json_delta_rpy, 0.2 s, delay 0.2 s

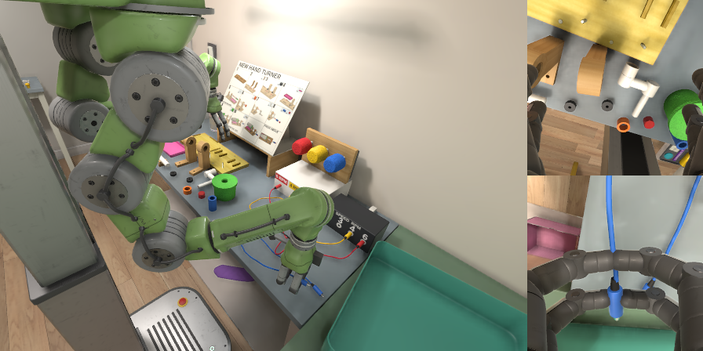R 285 -339 53, 0 0 -100, 96 29 0, 0, tips 19 -6 129, 18 4 129, -18 11 128, -18 -11 128. L 447 303 187, 0 0 -100, 34 -94 0, 126, tips 18 74 147, 18 -74 147, -18 -74 147, -18 74 147. Base. Camera -60 -540 635, 59 58 -56, 74 -67 7

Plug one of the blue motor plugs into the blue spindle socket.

{"right": {"position": {"x": 27.5, "y": 20.9, "z": 1.7}, "rotation": {"roll": 0.2, "pitch": 0.0, "yaw": 8.3}}}
